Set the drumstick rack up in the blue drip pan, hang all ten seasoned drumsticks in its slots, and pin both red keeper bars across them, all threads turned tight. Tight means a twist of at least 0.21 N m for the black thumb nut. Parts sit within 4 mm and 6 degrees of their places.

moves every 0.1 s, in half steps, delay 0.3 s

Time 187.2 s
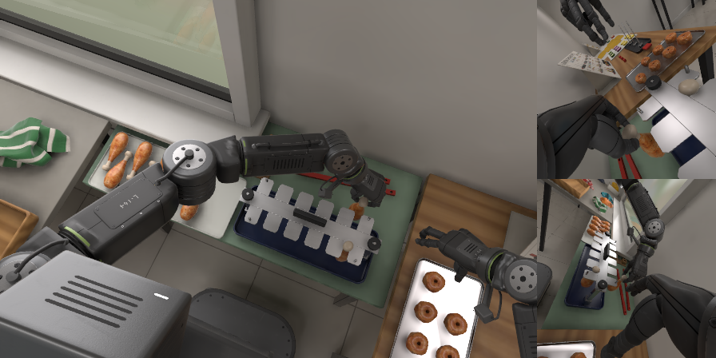C570 R577706286500600500439500579081t513489603i520588605m505590605r491534555l482533550e578651198 L548732324500600500408500538009t513476604i513445605m506463555r492465549l481466544e457673319

hold
hold
hold
hold
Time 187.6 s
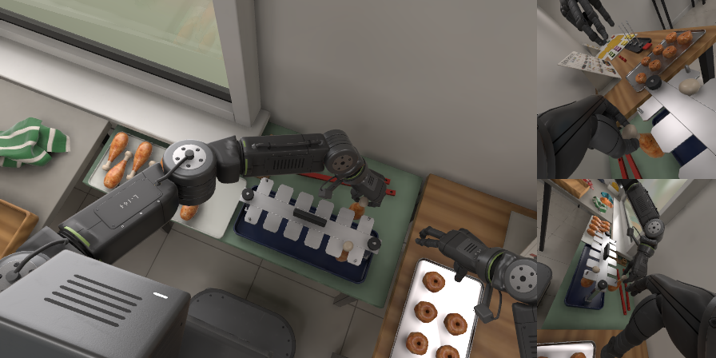C570 R577706286499600500439500579081t513489603i520588605m505590605r491534555l482533550e578651198 L548733324500600500408500538009t513476604i513445605m506463555r492465549l481466544e457673319

hold
hold
L495496497
hold
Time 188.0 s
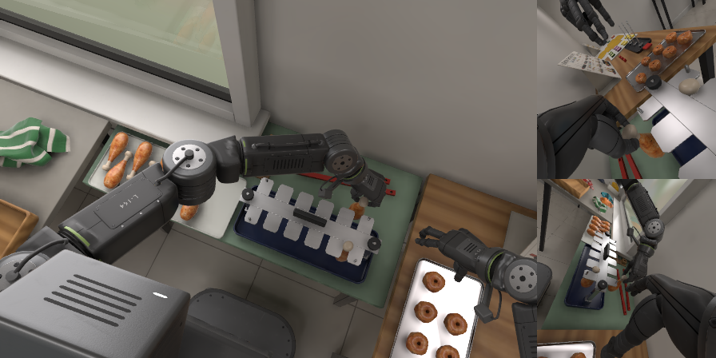C570 R577706286500600500439500579081t513489603i520588605m505590605r491534555l482533550e578651198 L548733324500600500408500538009t513476604i513445605m506463555r492465549l481466544e457673319

hold
hold
hold
hold
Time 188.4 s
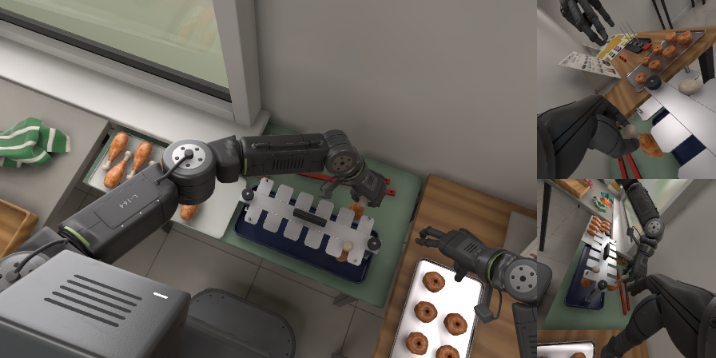C570 R577706286500600500439500579081t513489603i520588605m505590605r491534555l482533550e578651198 L548732324500600500408500538009t513476604i513445605m506463555r492465549l481466544e457673319

hold
hold
hold
hold
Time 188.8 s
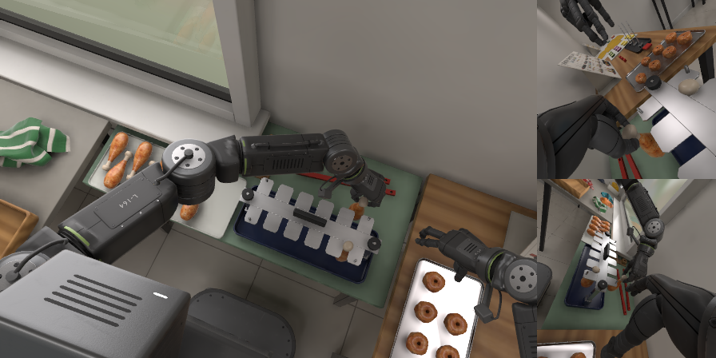C570 R577706286500600500439500579081t513489603i520588605m505590605r491534555l482533550e578651198 L548732324500600500408500538009t513476604i513445605m506463555r492465549l481466544e457673319

L489500480
L481500462
L473500446
L471500440
